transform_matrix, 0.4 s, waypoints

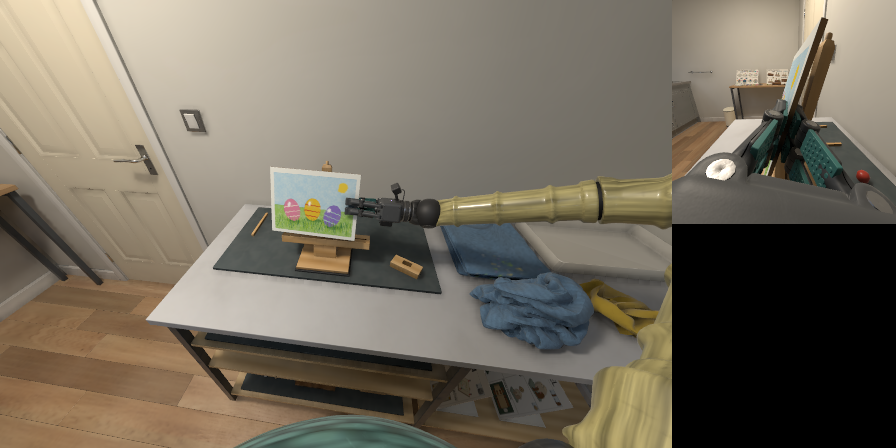R 703 -163 1041, 33 94 2, 90 -31 -30, 5. Base. Camera 136 -16 1409, 79 -14 -60, -17 -98 0
matrix: 0.279 0.902 0.330 0.703 -0.114 -0.310 0.944 -0.163 0.953 -0.301 0.016 1.041; gripper: 0.005
base: 0.000 0.000 0.000

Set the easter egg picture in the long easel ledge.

matrix: 0.197 0.935 0.296 0.717 -0.091 -0.283 0.955 -0.206 0.976 -0.215 0.029 1.023; gripper: 0.000
